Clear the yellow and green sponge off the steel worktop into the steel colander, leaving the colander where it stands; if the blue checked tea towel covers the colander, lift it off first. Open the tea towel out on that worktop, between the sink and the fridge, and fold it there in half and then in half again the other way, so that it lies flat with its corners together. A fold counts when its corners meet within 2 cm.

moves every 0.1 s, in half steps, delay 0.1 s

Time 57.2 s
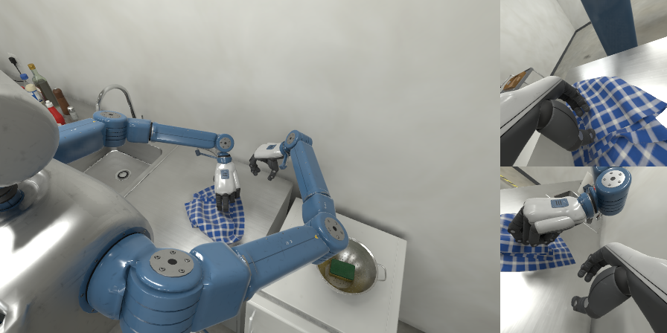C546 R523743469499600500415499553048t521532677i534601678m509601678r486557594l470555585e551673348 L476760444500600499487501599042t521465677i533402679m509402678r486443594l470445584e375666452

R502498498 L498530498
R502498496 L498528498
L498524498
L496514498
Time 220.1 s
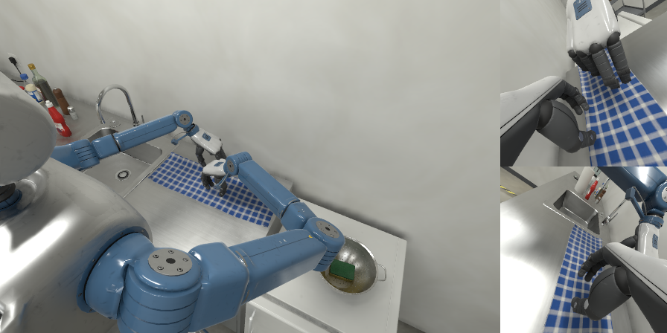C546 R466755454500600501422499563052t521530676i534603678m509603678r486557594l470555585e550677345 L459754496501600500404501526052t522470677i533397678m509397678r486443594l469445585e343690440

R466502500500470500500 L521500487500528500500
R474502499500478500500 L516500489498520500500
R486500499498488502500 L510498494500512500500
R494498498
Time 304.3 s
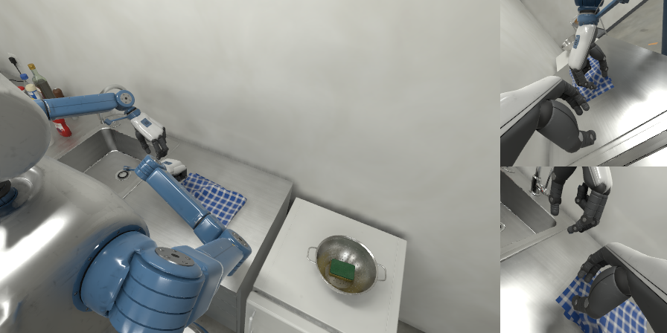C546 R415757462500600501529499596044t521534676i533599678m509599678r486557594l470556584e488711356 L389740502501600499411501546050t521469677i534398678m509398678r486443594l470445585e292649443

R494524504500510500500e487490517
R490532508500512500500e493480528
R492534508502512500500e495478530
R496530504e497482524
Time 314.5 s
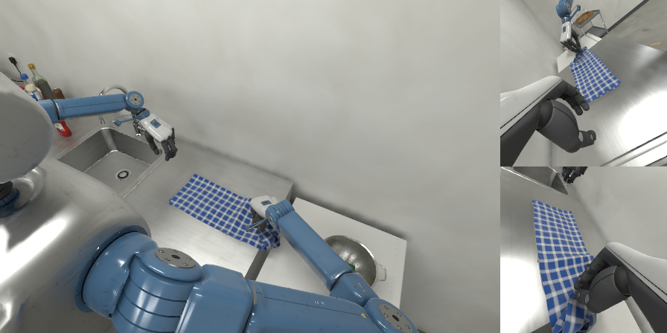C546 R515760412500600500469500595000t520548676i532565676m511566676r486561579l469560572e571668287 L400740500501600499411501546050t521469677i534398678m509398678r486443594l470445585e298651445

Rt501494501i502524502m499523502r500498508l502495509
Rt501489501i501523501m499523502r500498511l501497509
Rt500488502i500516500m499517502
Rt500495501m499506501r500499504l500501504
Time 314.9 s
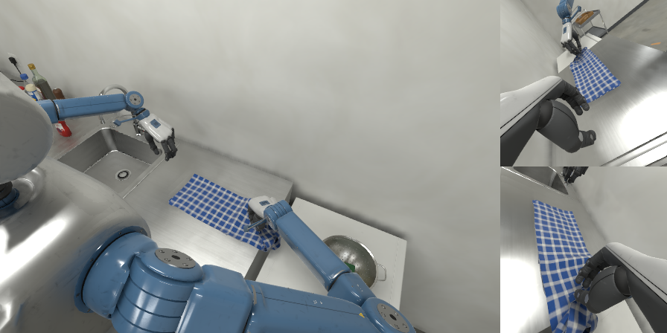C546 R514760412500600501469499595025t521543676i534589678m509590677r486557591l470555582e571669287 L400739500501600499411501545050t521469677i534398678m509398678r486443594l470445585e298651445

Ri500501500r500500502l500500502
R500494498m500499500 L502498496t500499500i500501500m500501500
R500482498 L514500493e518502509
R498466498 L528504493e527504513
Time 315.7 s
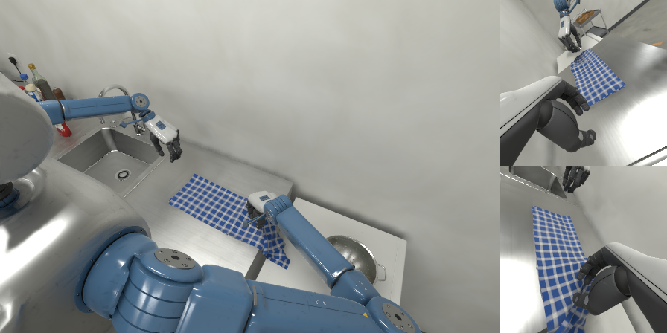C546 R512750413500600501468499595032t521540677i534593678m509593678r486557594l469555585e572665289 L408741499501600499411501545048t521468677i534399678m509399678r486443594l470445585e304653448

R423480530498470500500t500493500i500507500m500507500e494508574 L538508492
R412488538500468500500e488514587 L538508492
R406490541500466500500 L538508490
R408492540500466500500 L535508488
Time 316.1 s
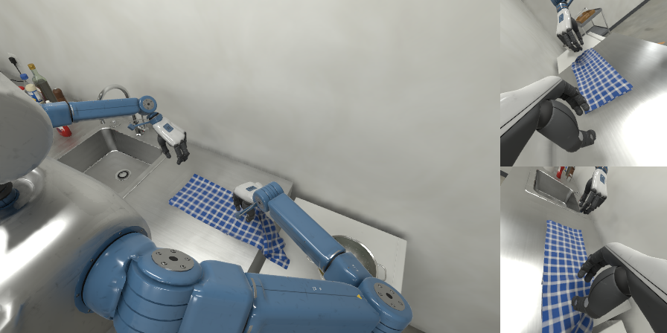C546 R498747419500600501450499587047t521533677i534600678m509601678r486557594l469555585e571667300 L415743498501600499411501545048t521468677i534399678m509399678r486443594l470445585e308654449

R408490538500466500500 L537506488
R406494537500466502500 L537508488
R408498538500466502500 L535508488
R410502540502468502500 L535510486e534508508
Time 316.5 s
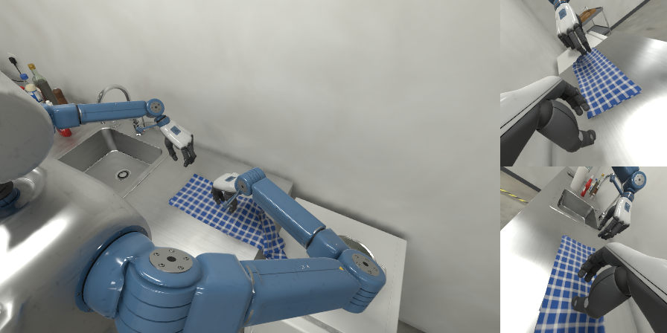C546 R478746427500600500430500571047t521532677i534601678m509601678r486557594l469555585e565671320 L423746496501600499411501546048t521468677i534399678m509399678r486443594l470445585e314657450

R410508540502476500500 L535510486
R410514540502486500500 L535510484
R410520538502490502500e442524577 L533512482
R412524538502490502500 L533512480
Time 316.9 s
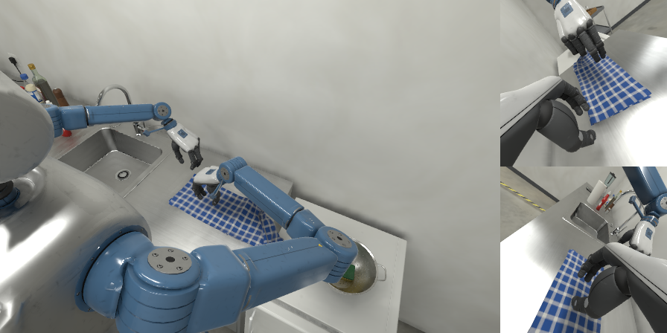C546 R456748438500600500417500556047t521532677i534601678m509601678r486557594l469555585e552677342 L432749494501600499411501545048t521468677i534399678m509399678r486443594l470445585e320659452

R414524540502490502500 L535512480
R416526540502490500500 L533514480
R422524536502490500500 L533514478
R431520531502492502500 L533514480
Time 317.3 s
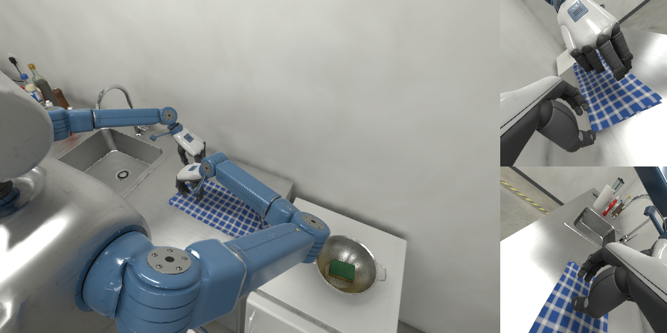C546 R440754446500600499413500550047t521532677i534601678m509601678r486557594l469555585e541680354 L438752491501600499411501546048t521468677i534399678m509399678r486443594l470445585e324661452

R451514522502494502500 L531512481
R469510514 L527510483e528506503
R486504505 L516504489
hold
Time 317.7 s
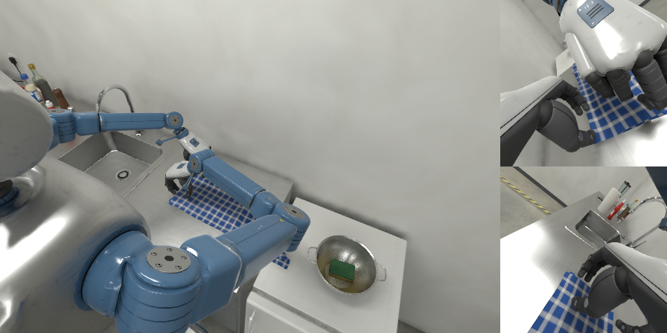C546 R428758452499600499411500545047t521532677i534601678m509601678r486557594l469555585e530683362 L445756487501600499411501545048t521468677i534399678m509399678r486443594l470445585e329663453

L500496496
R500498496502500500500
hold
hold
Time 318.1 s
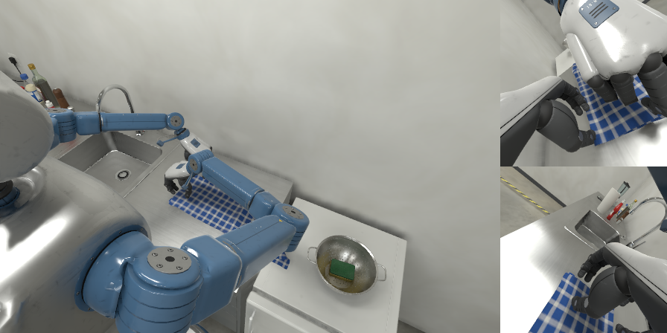C546 R428758452499600500411500545047t521532677i534601678m509601678r486557594l469555585e530683362 L445756487501600499411501545048t521468677i534399678m509399678r486443594l470445585e329663452

hold
hold
R504496496 L502496496
L504496496
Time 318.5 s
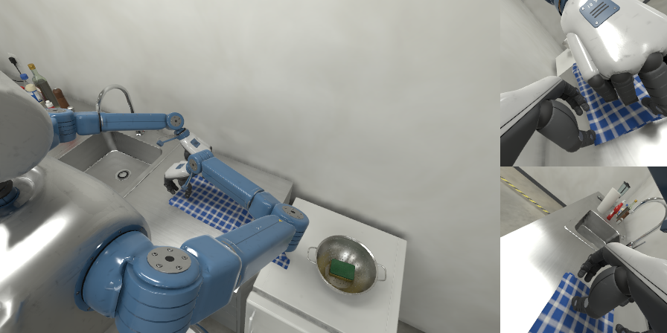C546 R428758452499600500411500545047t521532677i534601678m509601678r486557594l469555585e530683362 L445756487501600499411501545048t521468677i534399678m509399678r486443594l470445585e329663452

hold
hold
hold
R498510492 L500510492
R498524490 L500522490
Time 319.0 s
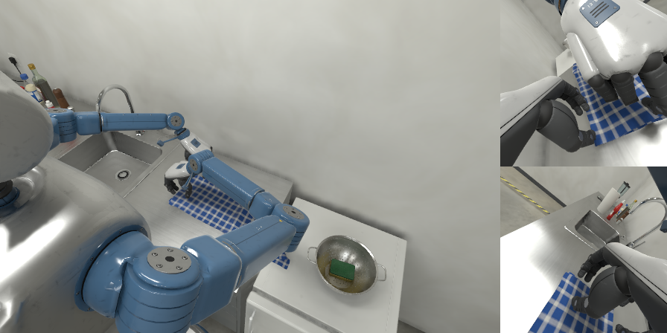C546 R428758452499600500411499545047t521532677i534601678m509601678r486557594l469555585e531683362 L445756487501600499411501546048t521468677i534399678m509399678r486443594l470445585e329663453

R497534488 L501530488
R498532490 L502530490
R498526490 L502526492
R498522494e492506502 L500522494
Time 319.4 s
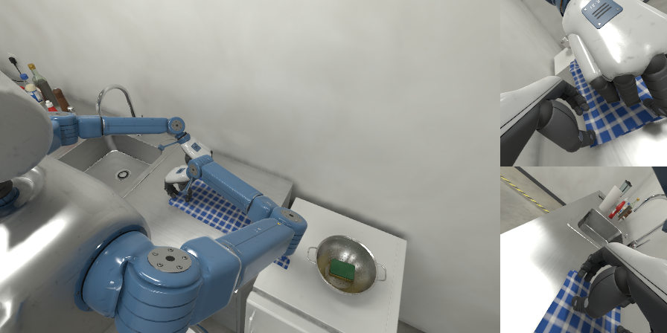C546 R427765450499600500411500545047t521532677i534601678m509601678r486557594l469555585e529687360 L445763485501600499411501546048t521468677i534399678m509399678r486443594l470445585e331667451

R500520496 L500518496
R500520498 L500520496
R500520496 L502518498
R500516496 L502516496
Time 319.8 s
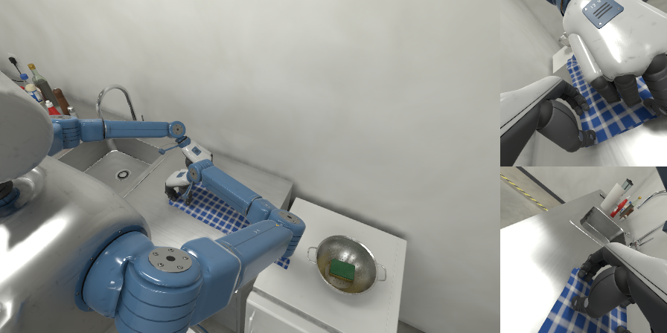C546 R427769450499600500411500545047t521532677i534601678m509601678r486557594l469555585e528688360 L445767485501600499411501545048t521468677i534399678m509399678r486443594l470445585e331669450

R502510496 L500510496
hold
Rm500501500
hold
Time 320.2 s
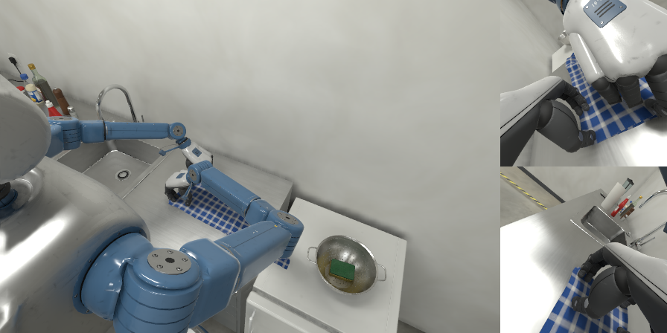C546 R427770450500600500411500545047t521532677i533601678m509601678r486557594l469555585e527688360 L445768485500600500411500545048t521468677i534399678m509399678r486443594l470445585e332669450

Ri500501500
R504510496
Rt501502500i500498500m500499500 Lt500498499i500501500m500501500
Rt500505500i500495500m500496500 Lt500495500i500504500m500505500
hold
Ri500495500m500496500 Li500504500m500505500
Rt501500500i500495500m500496500 Lt500495500i500504500m500505500
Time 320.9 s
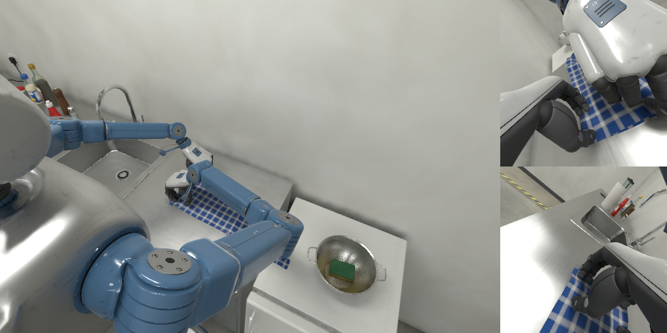C546 R427770450500600500411500545043t521534677i534597678m509598678r486557594l469555585e527688360 L445768485500600500411500545043t521466677i534402678m509403678r486443594l470445585e333670450

Ri500495500m500496500 Lt499500500i500504500m500505500
Ri500495500m500496500 Li500504500m500505500
R502510496i500495500m500496500 Lt500501500i500504500m500505500
Ri500495500m500496500 Li500504500m500505500
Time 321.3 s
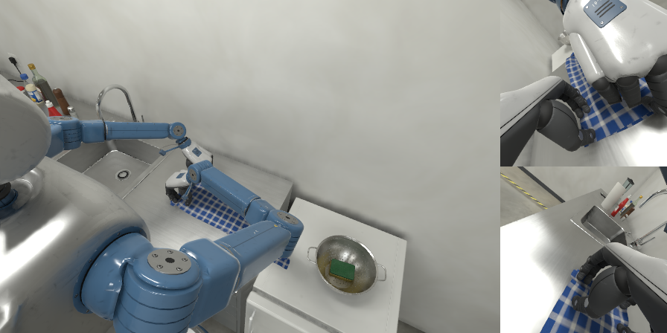C546 R427770450500600500411500545037t521533677i534591678m509593678r486557594l469555585e527688360 L445768485500600500411500545037t521466677i534407678m509409678r486443594l470445585e333669450

Ri500494500m500496500 Li500504500m500505500
Ri500494500m500496500 Li500504500m500505500
Ri500494500m500496500 Lt500499500i500504500m500505500
Ri500494500m500496500 Li500504500m500505500
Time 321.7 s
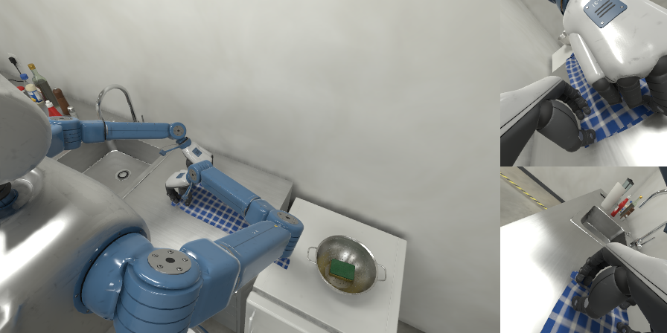C546 R426770450500600500411500545033t521533677i534585678m509589678r486557594l469555585e527688360 L446768485500600500411500545033t522467677i534411678m509413678r486443594l470445585e333670450

Ri500494500m500495500 Li500504500m500505500
Ri500494500m500495500 Li500505500m499505500
Ri500494499m500495500 Li500505500m499506500
Ri500493499m500495500 Li500505500m500506500
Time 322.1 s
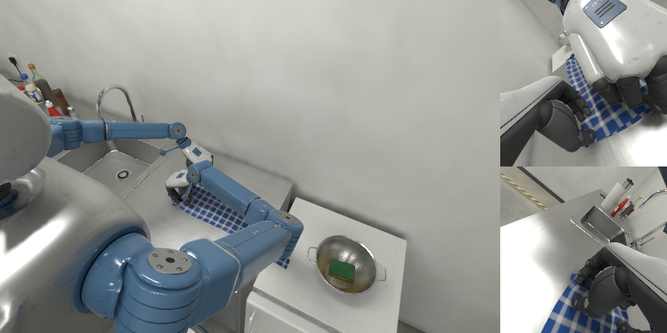C546 R426770450500600500411500545027t521533677i534578679m509583678r486557594l469555585e527688360 L446768485501600500411501545028t522467677i534416678m509418678r486443594l470445585e333670450

Ri500494500m500495500 Li500505500m500506500
Ri500495500m500495500 Li500505500m500506500
Rm500495500 Li500505500m500506500
Rm500495500 Li500505500m500500499
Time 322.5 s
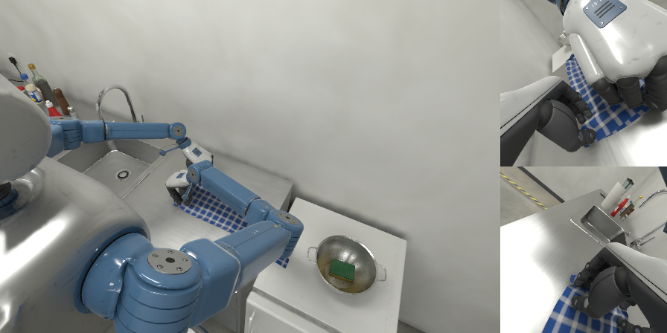C546 R427770450500600500411500545019t521533677i534571678m509577678r486557594l469555585e527688360 L446768485501600500411501545021t522467677i534423678m509426678r486443594l470445585e332670450

Rm500495500 Li500505500m500498500
Rm500495500 Li500505500
Rt500510499i499497499m500498499r500500499 Lt500490499i499502499m500504499r500500499l500499499
Rt501523496i497491497m499494496r500501496l501501497 L498510496500500500500t501477495i498507496m499510496r500500496l500499497
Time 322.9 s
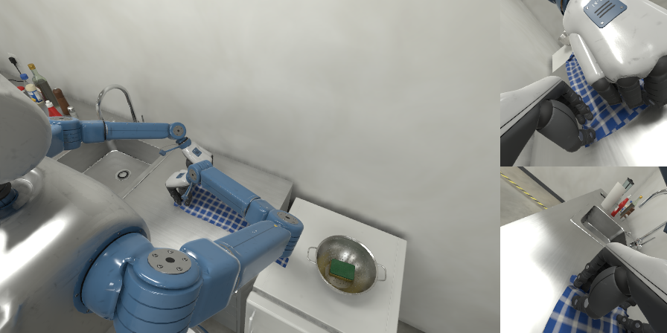C546 R427770450500600500411500545016t521533677i534570678m509572678r486557594l469555585e527688360 L446768485501600500411501545018t522466677i534428678m509426678r486443594l470445585e332670450

Rt503535491i496486494m499489493r500500496l501501496 Lt502465490i496513493m498516492l501500496
Rt504535489i496486494m499486493r500500496 Lt503467489i497513493m498516492r500500496l501499496
Rm499488494r500500496l501501496 Li497513495m499515493r500500496l501499496
Rt503530490m498488494r500500496 Lr500500496l501499496
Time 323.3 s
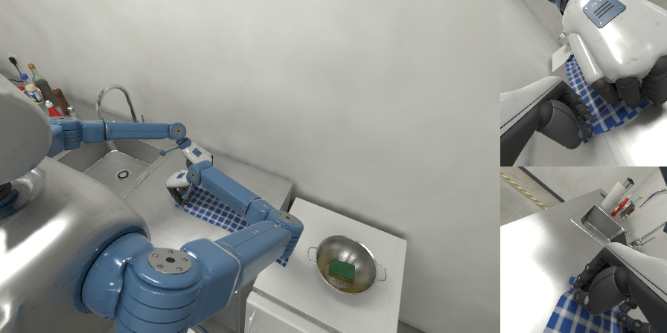C546 R427771450500600500411500545000t522546675i534566677m509568675r486557590l470556581e527688360 L446768485501600500411501545000t522453675i533432676m507432676r486443590l470444581e332670450

Ri495489495m498487494r500501496l501501497 Lt502471490i495514494m500513493r500499496
Ri495489495r500501496l500501497 Lt502470489r500499496l500499497
Rt504531489r500501496l500501497 Lt502469489r500499496l500499497
Ri496489495r500501496l500501497 Li495514494r500499496l500499497
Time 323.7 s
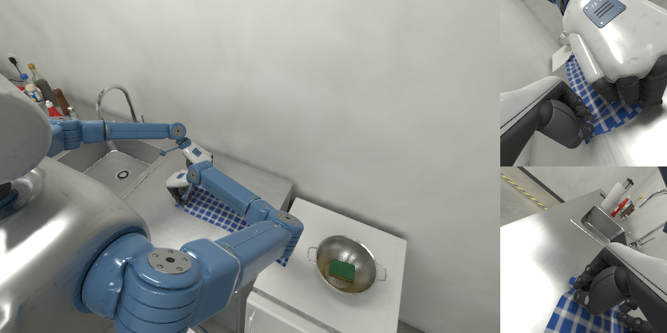C546 R426771450500600500411500545000t520545676i533565676m504566676r486558585l470557577e527688360 L446768485501600500411501545000t523454675i533433677m505434676r486442585l470443577e332670450

Rr499501496l500501497 Ll500499497
R504506496 L498504498r499498498
R504494496r499502498l500501498 L498492498m502511494r499498498l500499499
R504478496 L500478498t502469489l500499499e502488506
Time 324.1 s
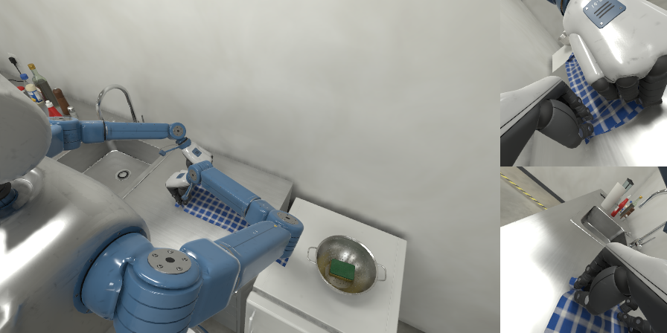C546 R426771450500600500411500545000t520545676i532565676m504566676r486559581l469559573e527688360 L445768485501600500411501545000t523453675i532432677m505435675r486441581l469441573e332670450

R502460496r500502499 L500462498r500498499e498480508
R500450496t505532489 L502450498t501469489e496478508
R496446494 L502446496e498480508
R496444496 L502444496e498480508
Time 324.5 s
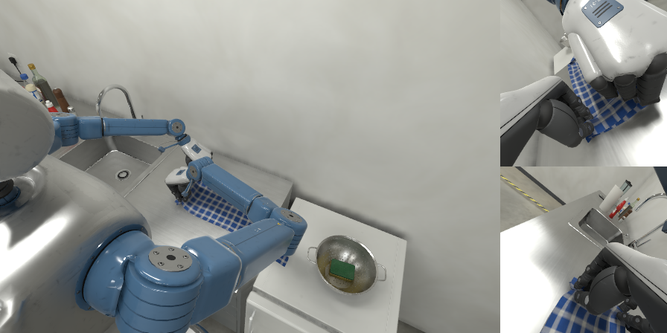C546 R427763450500600500411499545000t520545676i532564676m504565676r486561579l469560572e530685360 L445760485501600500411501545000t524452675i533431678m508434676r486439580l469440572e329664452

R494436500 L504436496e498476510
R494432500 L506430496e501474512
R492430500 L506428498t501469488e503472512
R492432500 L508432496
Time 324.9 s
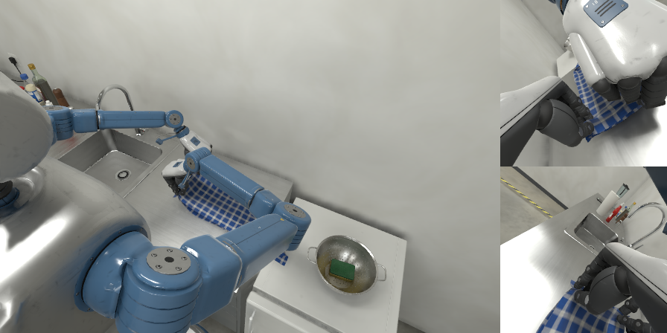C546 R425749450499600500411499546000t520545676i532564676m504565676r486561579l469560572e532679363 L446747485501600500411501545000t524452676i533431678m508434676r486439580l469440572e326658454

R494444498 L508442496
R496460498 L504458496
R498480498 L502478498
L502492498
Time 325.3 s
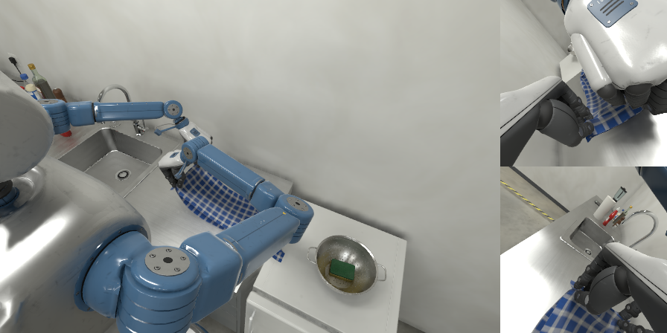C546 R424739451500600500411499546000t520545676i532564676m504565676r486561579l469560572e533676365 L447737484501600500411501545000t524452676i533431678m508434676r486439580l469440572e325655455

hold
hold
hold
hold
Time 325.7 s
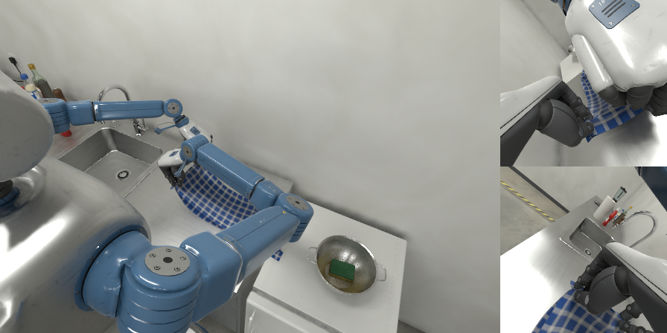C546 R424739451500600500411500545000t520545676i532564676m504565676r486561579l469560572e533676366 L447736485501600499411501545000t524452676i533431678m508434676r486439580l469440572e325655455

R500498494
hold
hold
R500498496
hold
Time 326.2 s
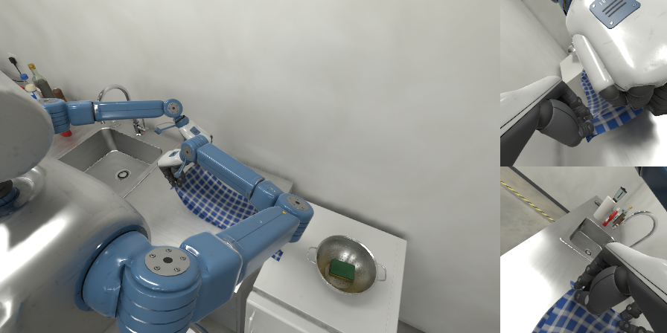C546 R424739451500600500411500545000t520545676i532564676m504565676r486561579l469560572e533676366 L447736484501600499411501545000t524452676i533431678m508434676r486439580l469440572e325655455

hold
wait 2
R498480496 L500480498
R498458496 L498458498
R496432498 L498432500e498474508
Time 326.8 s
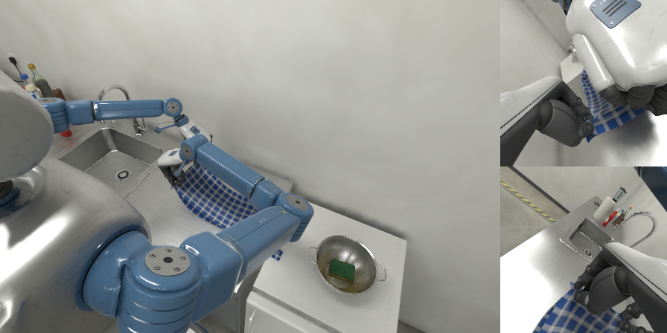C546 R424735451499600500411499545000t520545676i532564676m504565676r486561579l469560572e533674366 L447733485501600500411501545000t524452676i533431678m508434676r486439580l469440572e324653455

R496416498e507460524 L498414498e498462510
R496402498e507452526 L498400500e499458512
R496398498e505452526 L496396502e500460510
R496398496e501452526 L498394500e503460512
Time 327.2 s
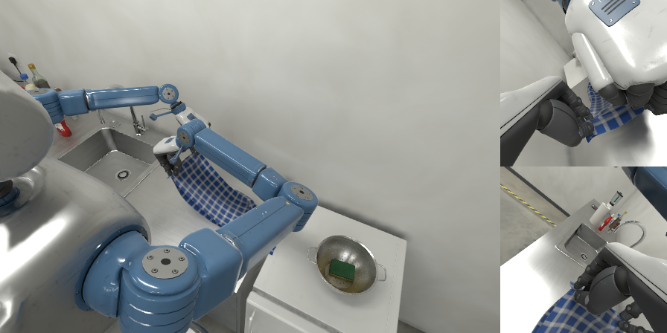C546 R423718451499600501411499546000t520545676i532564676m504565676r486561579l469560572e535668370 L446716485501600500411501545000t524452676i533431678m508434676r486439580l469440572e322646456

R496396496e499450528 L498394500e504460510
R494396496e497450528 L498394502e506460510
R494396498e495448528 L496394502e508460510
R490398498e491448528 L494394502e508460510
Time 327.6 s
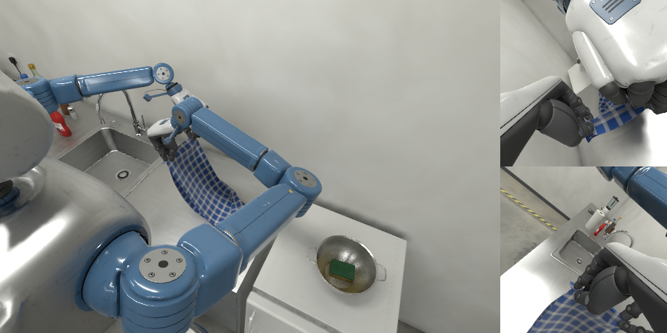C546 R422697452500600501411499546000t520545676i532564676m504565676r486561579l469560572e536657375 L445695485501600500411501545000t524452676i533431678m508434676r486439580l469440572e320637458

R488396501e487446531 L492394502e508460508
R484398501e484446533 L488394505e510460506
R480400503e478446533 L482396509e506460508
R474404505500500502500e474450533 L478404509500500502500e506462506
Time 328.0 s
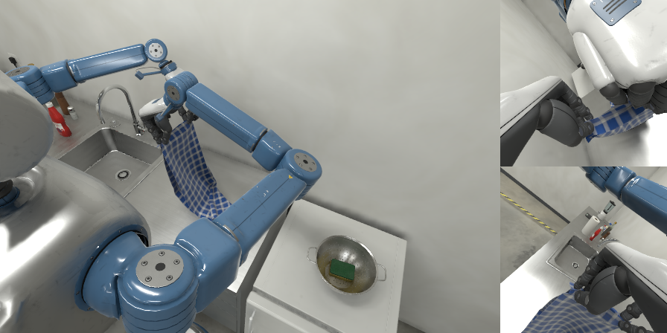C546 R420675453499600501411499546000t520545676i532564676m504565676r486561579l469560572e534645380 L442673486501600500411501545000t524452676i533431678m508434676r486439580l469440572e318628459

R472410505 L477408511e506466504
R470414507500500502500 L475412513502500504500e508466504
R468416510502500504500e479476519 L471414513e508464504
R464418510e463460530 L469418516502500504500e506464504
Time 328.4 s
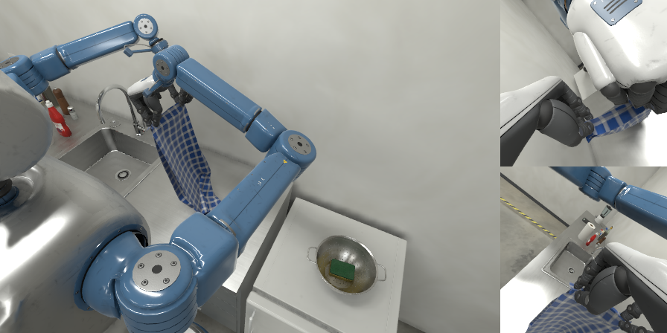C546 R414657456498600501411498546000t520545676i532564676m504565676r486561579l469560572e529634387 L436655489500600500411500545000t524452676i533431678m508434676r486439580l469440572e317620459

R460420510500500502500 L465418516502500504500e506464502
R457418512502500502500 L463418516e510466504
R457422512502500504500 L461420518502500504500e512466503
R459420512502500504500 L463420518e514466503
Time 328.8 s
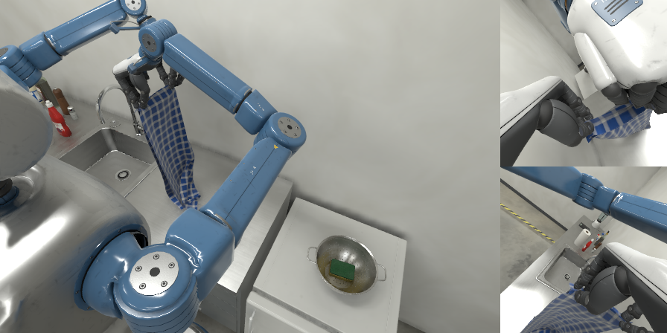C546 R406640460496600502411496545000t520545676i532564676m504565676r486561579l469560572e522624393 L428638493498600501411498545000t524452676i533431678m508434676r486439580l469440572e315613458

R460422510502500504500 L465418518502500504500e514464501
R460422510502500504500 L465422518e514464501
R462428510 L467428516502500504500
R468442506502500504500e470450509 L475442511
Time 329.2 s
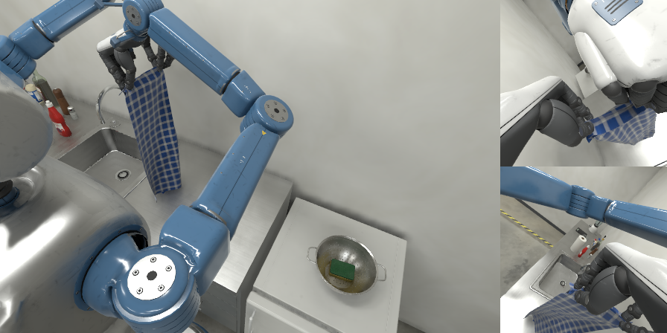C546 R397624464494600502411494545000t519545676i532564676m504566676r486561579l469560572e512614397 L420622497496600502411496545000t524452676i533431678m508434676r486439580l469440572e315605458

R476460501e488452501 L484458507502502504500
R490478498e494472500 L494478504
Re494492502
hold
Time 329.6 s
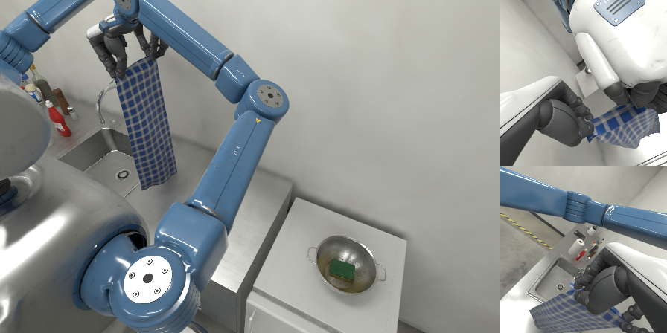C546 R393617465494600503411493545000t519545676i532564676m504566676r486561579l469560572e509604398 L416615498495600502411494545000t524452676i533431678m508434676r486439580l469440572e316601457

R500498494
hold
hold
hold
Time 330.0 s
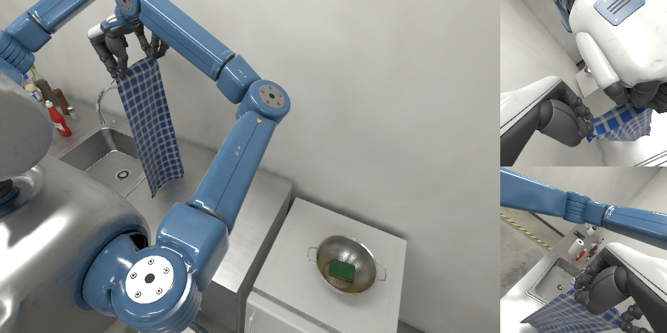C546 R394617466493600503411492545000t519545676i532564676m504566676r486561579l469560572e509604398 L416615498494600502411494545000t524452676i533431678m508434676r486439580l469440572e316601457

hold
hold
hold
hold
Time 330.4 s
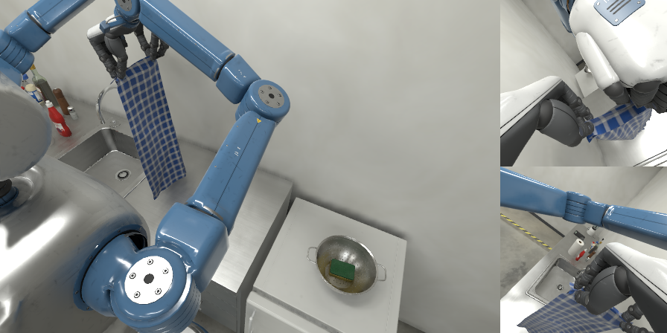C546 R394617465493600503411492545000t519545676i532564676m504566676r486561579l469560572e509604398 L416615498494600502411494545000t524452676i533431678m508434676r486439580l469440572e316601457

L502498498
hold
hold
hold
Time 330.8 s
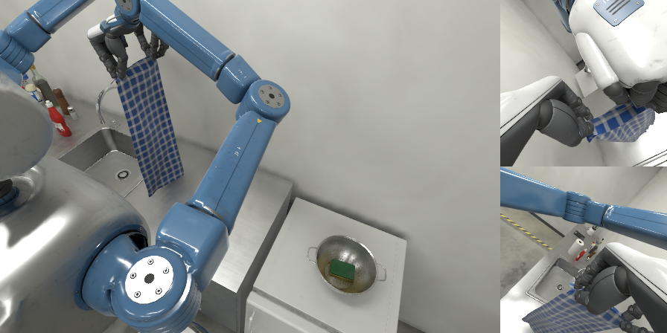C546 R394617465493600503411492545000t519545676i532564676m504566676r486561579l469560572e509604398 L416615498494600502411494545000t524452676i533431678m508434676r486439580l469440572e316601457

hold
hold
hold
hold
